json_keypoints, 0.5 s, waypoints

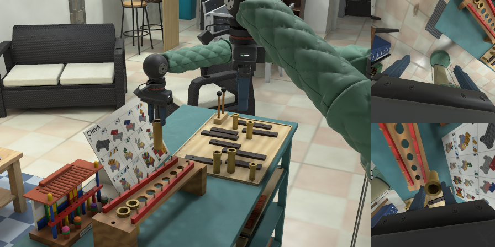R 860 -273 306, -1 -1 -100, 89 -45 0, 39. L 590 318 635, 0 0 -100, 0 -100 0, 110. Base. Camera 644 1303 1003, 6 -91 -41, -100 -7 0
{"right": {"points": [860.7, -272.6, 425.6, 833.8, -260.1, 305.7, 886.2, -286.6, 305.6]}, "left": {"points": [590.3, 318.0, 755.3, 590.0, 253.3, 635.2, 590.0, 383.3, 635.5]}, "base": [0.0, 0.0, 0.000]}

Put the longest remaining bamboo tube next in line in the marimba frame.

{"right": {"points": [885.7, -76.2, 436.8, 864.1, -66.1, 316.7, 907.9, -88.2, 316.9]}, "left": {"points": [590.2, 319.1, 754.9, 590.0, 254.3, 634.8, 589.9, 384.3, 635.0]}}
